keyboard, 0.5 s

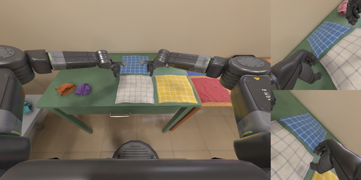R 110 491 532, 0 100 0, -17 0 98, 32, tips 15 24 124, 21 70 125, 4 71 125, -13 71 122, -28 72 109. L -133 481 508, 0 100 -1, -15 -1 -99, 32, tips 15 -24 124, 21 -71 125, 4 -70 125, -13 -71 121, -28 -73 110. Base. Head 0 52. Camera 1416, 0 80 60, 100 0 0

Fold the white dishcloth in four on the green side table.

R> a2 f24 w1 x1 L> d22 f33 w27 e1
